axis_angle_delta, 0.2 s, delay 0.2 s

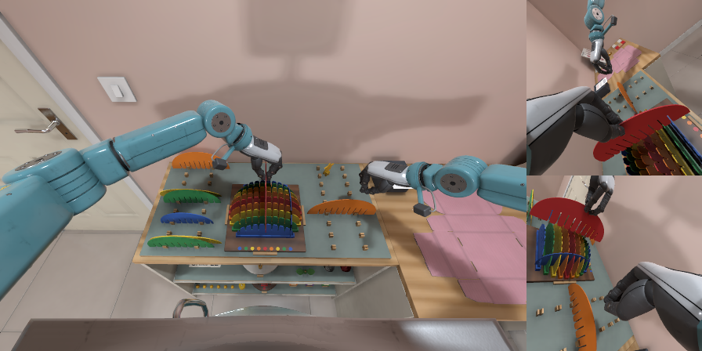R 448 -297 216, 11 9 -99, 76 63 14, 0, tips 14 39 123, 21 48 125, 4 49 125. L 464 -10 256, 0 -2 -100, -12 99 -2, 0, tips 15 -39 125, 21 -50 125, 4 -53 124. Base. Head 0 52. Camera 100 0 726, 62 0 -79, 0 -100 0

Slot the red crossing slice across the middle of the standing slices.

right thumb: 0.1 0.3 -0.1; index: 0.1 0.2 0.0; middle: 0.0 0.0 0.1
left position: 0.0 0.1 -2.0; thumb: 0.3 -1.3 -0.4; index: 0.0 0.2 -0.1; middle: 0.0 0.3 -0.1
head: -0.1 -0.1
